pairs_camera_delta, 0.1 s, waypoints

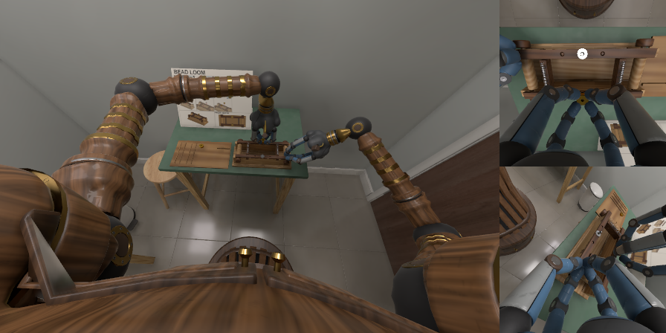R 181 -54 770, -76 31 57, 5 -85 52, 6, tips 0 -13 178, 11 0 179, 1 13 179, -9 0 176. L 65 -134 814, 1 52 85, -75 57 -34, 19, tips 0 19 177, 20 0 178, 0 -19 178, -18 1 177. Base. Camera 725, 0 -52 -85

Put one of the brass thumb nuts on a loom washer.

R: position x=+0 y=+1 z=+1 grip=-6 thumb thumb_x=+0 thumb_y=+1 thumb_z=-1 index index_x=-4 index_y=+0 index_z=-2 middle middle_x=+0 middle_y=-4 middle_z=-2 ring ring_x=+0 ring_y=+1 ring_z=+1 | L: position x=-1 y=+1 z=+0 rotation rx=+0.0 ry=+6.7 rz=+11.1 grip=-15 thumb thumb_x=+0 thumb_y=-13 thumb_z=-7 index index_x=-22 index_y=+0 index_z=-13 middle middle_x=+0 middle_y=+19 middle_z=-11 ring ring_x=+22 ring_y=+0 ring_z=-14 | base forward=-1 left=+0 turn_left=+0.0
